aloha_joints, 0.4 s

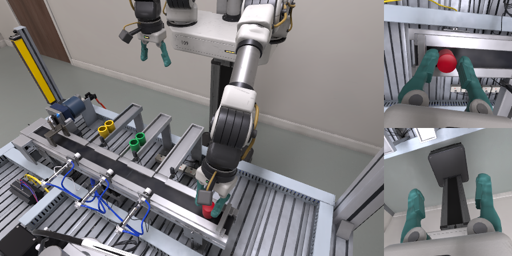R joints -15 9 1 119 0 52 16, 394 -81 1144, 0 0 -100, 0 -100 0, 72. L joints 4 73 -8 42 17 48 -25, 686 239 1008, 32 -6 -95, -17 -98 0, 26. Torso joints 795. Camera 907 331 1468, -63 -36 -69, -47 88 -3
[0.071, 1.269, -0.139, 0.740, 0.296, 0.832, -0.434, 0.36, -0.270, 0.165, 0.016, 2.076, -0.003, 0.900, 0.287, 1.00, 0.795]

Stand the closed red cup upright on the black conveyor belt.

[0.073, 1.286, -0.137, 0.730, 0.296, 0.823, -0.435, 0.58, -0.270, 0.166, 0.015, 2.075, -0.003, 0.901, 0.287, 1.00, 0.795]
